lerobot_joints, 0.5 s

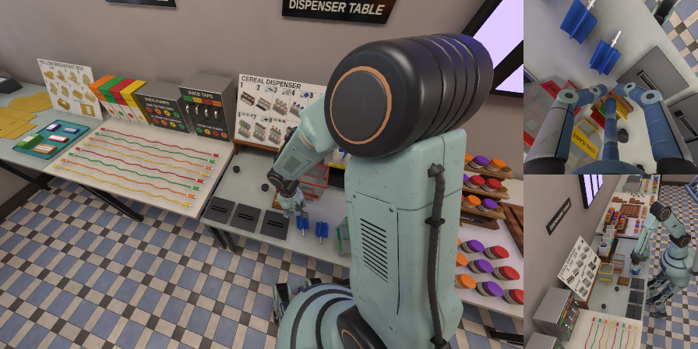R joints -18 25 128 -33 30 -36, 332 56 67, -3 -26 -97, 9 96 -26, 14, tips 0 -15 146, 13 7 146, -13 8 146. Torso joints 280. Base. Camera 42 204 720, 58 -4 -81, -7 -100 0
{"j1.pos": -18.3, "j2.pos": 25.0, "j3.pos": 128.0, "j4.pos": -33.0, "j5.pos": 30.3, "j6.pos": -36.0, "grip.pos": 10, "thumb_x.pos": 0.0, "thumb_y.pos": -14.8, "thumb_z.pos": 146.1, "index_x.pos": 12.9, "index_y.pos": 7.5, "index_z.pos": 146.4, "middle_x.pos": -13.1, "middle_y.pos": 7.5, "middle_z.pos": 146.4, "t1.pos": 279.8, "forward.pos": 0.0, "left.pos": 0.0, "turn_left.pos": 0.0}

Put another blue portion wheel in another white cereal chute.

{"j1.pos": -18.4, "j2.pos": 24.9, "j3.pos": 128.2, "j4.pos": -33.3, "j5.pos": 30.2, "j6.pos": -35.7, "grip.pos": 10, "thumb_x.pos": 0.0, "thumb_y.pos": -14.9, "thumb_z.pos": 146.1, "index_x.pos": 13.5, "index_y.pos": 7.8, "index_z.pos": 146.2, "middle_x.pos": -12.7, "middle_y.pos": 8.2, "middle_z.pos": 146.2, "t1.pos": 280.0, "forward.pos": -25.7, "left.pos": 0.4, "turn_left.pos": -3.6}
